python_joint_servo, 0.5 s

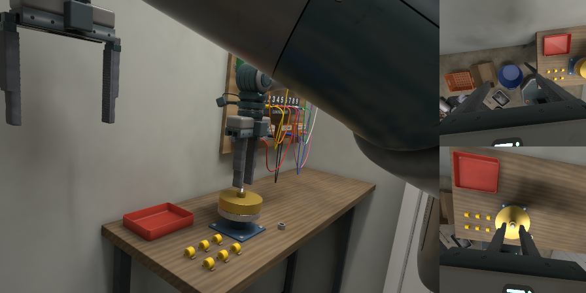R joints 108 28 -102 114 -77 81 -95, 522 -84 132, 0 0 -100, -3 -100 0, 36. L joints 124 49 -106 95 113 -98 45, 588 330 292, 0 0 -100, 0 -100 0, 128. Torso joints 572. Base. Camera 124 545 349, 60 -78 -18, -78 -62 9
right.servo_j([1.877, 0.488, -1.777, 1.988, -1.346, 1.413, -1.658])
right.gripper.move(0.036)
left.servo_j([2.170, 0.852, -1.851, 1.662, 1.970, -1.716, 0.784])
left.gripper.move(0.128)
torso.move(0.572)
base.move(0.000, 0.000, 0.000)

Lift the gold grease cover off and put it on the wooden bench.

right.servo_j([1.862, 0.488, -1.785, 1.995, -1.372, 1.398, -1.651])
